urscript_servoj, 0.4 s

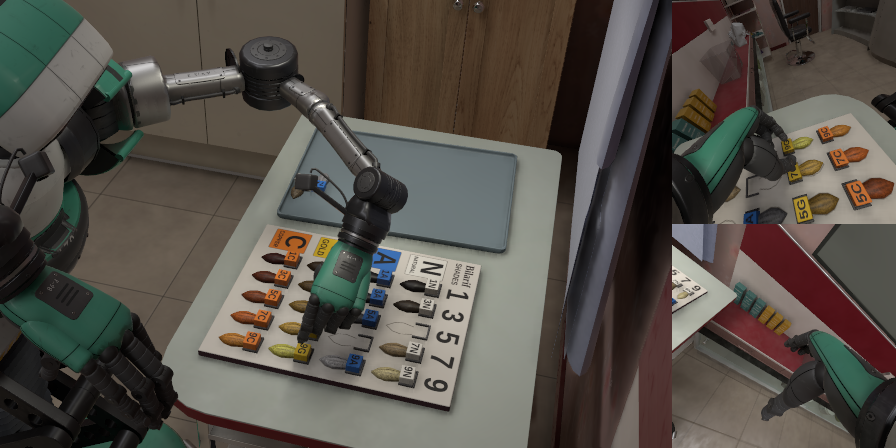R joints 142 83 -74 114 -84 104 -148, 420 -351 328, 0 0 -100, 100 0 0, 96, tips 15 -12 123, 21 106 124, 4 106 125, -13 107 122, -28 104 102. L joints 109 39 -97 88 135 -66 -41, 498 36 54, -35 -8 -93, -8 99 -6, 14, tips 15 -27 124, 15 -68 125, 6 -44 67, -10 -42 58, -22 -41 53. Torso joints 138. Base. Camera 752 -830 950, -19 76 -62, 97 26 2
servoj([2.4747, 1.4419, -1.2952, 1.9816, -1.4659, 1.8102, -2.5889]) # right
rq_move(0) # right
set_thumb([0.015, -0.012, 0.123]) # right
set_index([0.021, 0.106, 0.124]) # right
set_middle([0.004, 0.106, 0.125]) # right
set_ring([-0.013, 0.107, 0.122]) # right
set_little([-0.028, 0.104, 0.102]) # right
servoj([1.9042, 0.6855, -1.6981, 1.5384, 2.3522, -1.1477, -0.7237]) # left
rq_move(217) # left
set_thumb([0.015, -0.027, 0.124]) # left
set_index([0.015, -0.068, 0.125]) # left
set_middle([0.006, -0.044, 0.067]) # left
set_ring([-0.010, -0.042, 0.058]) # left
set_little([-0.022, -0.041, 0.053]) # left
set_torso([0.138])
set_base([0.000, 0.000, 0.0000])

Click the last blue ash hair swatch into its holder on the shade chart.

servoj([2.4761, 1.4411, -1.2935, 1.9799, -1.4656, 1.8121, -2.5896]) # right
servoj([2.0384, 1.1422, -1.8068, 1.9137, 2.2022, -0.9599, -0.4758]) # left
rq_move(215) # left
set_thumb([0.015, -0.025, 0.124]) # left
set_index([0.015, -0.068, 0.126]) # left
set_middle([0.006, -0.042, 0.072]) # left
set_ring([-0.010, -0.039, 0.064]) # left
set_little([-0.022, -0.039, 0.058]) # left
set_base([0.000, 0.000, -0.0001])
